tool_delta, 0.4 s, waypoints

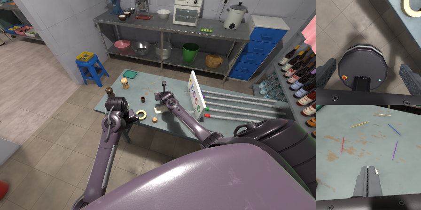R 19 682 610, -17 64 75, 98 1 21, 1. L -162 588 279, 0 100 0, 89 0 46, 110. Camera 743, 0 80 60, 100 0 0

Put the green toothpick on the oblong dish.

R534498463482491525499 L500500500500500500500
